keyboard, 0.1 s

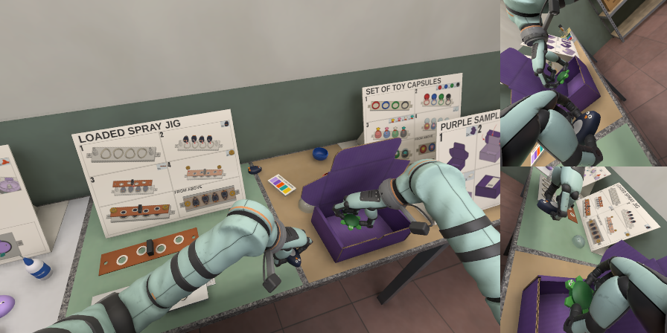R 239 498 340, -1 100 1, -90 -2 44, 19, tips 14 17 91, 14 60 91, 5 37 53. L 83 503 253, 1 100 1, -87 2 -49, 17, tips 15 -20 91, 14 -59 91, 5 -38 53. Base. Camera 1408, -1 67 74, 100 2 0

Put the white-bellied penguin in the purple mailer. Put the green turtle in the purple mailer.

R> d22 f1 w6 q3 x15 L> d7 r4 s4 q4 x15 index 1 1 0
